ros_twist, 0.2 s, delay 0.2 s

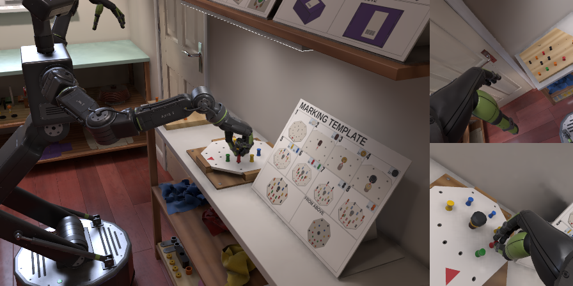R 523 -619 72, 7 -2 -100, 99 -15 8, 1, tips 15 37 124, 24 52 125, 6 53 125, -10 40 66, -22 39 59. L 287 175 343, 0 0 -100, -100 0 0, 96, tips 15 12 123, 21 -106 124, 4 -106 125, -13 -107 122, -28 -104 102. Base. Camera -25 -1737 685, 35 84 -42, 92 -38 0

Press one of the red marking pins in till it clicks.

right_twist: {linear: {x: -0.009, y: 0.000, z: -0.042}, angular: {x: -0.01, y: -0.01, z: 0.00}}
right_gripper: {position: 0.000}
right_thumb: {thumb_x: 0.000, thumb_y: 0.011, thumb_z: -0.006}
right_index: {index_x: 0.000, index_y: 0.000, index_z: 0.000}
right_middle: {middle_x: 0.000, middle_y: 0.013, middle_z: -0.003}
right_ring: {ring_x: 0.000, ring_y: 0.000, ring_z: 0.000}
right_little: {little_x: 0.000, little_y: 0.000, little_z: 0.000}
left_twist: {linear: {x: -0.008, y: 0.007, z: 0.001}, angular: {x: -0.01, y: -0.01, z: 0.00}}
left_gripper: {position: 0.096}
left_thumb: {thumb_x: 0.000, thumb_y: 0.000, thumb_z: 0.000}
left_index: {index_x: 0.000, index_y: 0.000, index_z: 0.000}
left_middle: {middle_x: 0.000, middle_y: 0.000, middle_z: 0.000}
left_ring: {ring_x: 0.000, ring_y: 0.000, ring_z: 0.000}
left_little: {little_x: 0.000, little_y: 0.000, little_z: 0.000}
cmd_vel: {linear: {x: 0.000, y: 0.000}, angular: {z: 0.00}}
